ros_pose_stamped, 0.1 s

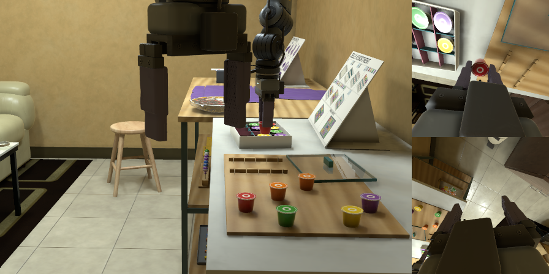R 578 -213 278, 0 0 -100, 0 -100 0, 94. L 12 433 100, 1 0 -100, 85 -53 0, 39. Base. Camera 1000 -517 389, -78 58 -24, 60 80 1
right_pose: {position: {x: 0.5782, y: -0.2130, z: 0.2781}, orientation: {x: -1.000, y: 0.000, z: 0.000, w: 0.000}}
right_gripper: {position: 0.0940}
left_pose: {position: {x: 0.0121, y: 0.4325, z: 0.1004}, orientation: {x: 0.874, y: 0.485, z: 0.003, w: 0.000}}
left_gripper: {position: 0.0392}
base: {forward: 0.0000, left: 0.0000, turn_left: 0.000}

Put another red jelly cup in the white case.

right_pose: {position: {x: 0.5779, y: -0.2133, z: 0.2784}, orientation: {x: -1.000, y: 0.000, z: 0.000, w: 0.000}}
left_pose: {position: {x: -0.0306, y: 0.4664, z: 0.1004}, orientation: {x: 0.874, y: 0.485, z: 0.003, w: 0.000}}
left_gripper: {position: 0.0379}
base: {forward: -0.0002, left: -0.0001, turn_left: 0.000}
